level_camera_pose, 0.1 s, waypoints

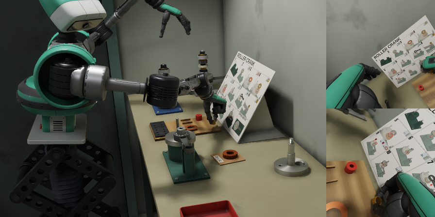R 156 616 1625, 0 100 0, 66 0 75, 5, tips 15 33 124, 17 62 125, 6 44 69, -10 40 61, -21 39 55. L 27 276 1799, 1 100 -1, -99 0 -15, 96, tips 15 12 123, 21 -106 124, 4 -106 125, -13 -107 122, -28 -104 102. Base. Camera 660, -3 32 95, 100 8 0
R539654656500600500566500575005t500500500i500500500m500500500r500500500l500500500 L507569700501600499401500485096t500500500i500500500m500500500r500500500l500500500 B500500500

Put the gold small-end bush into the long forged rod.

R535644643499600500556500583000t502518494i502483494m500500497r500500497l500500498 L507569700500600500401500484096
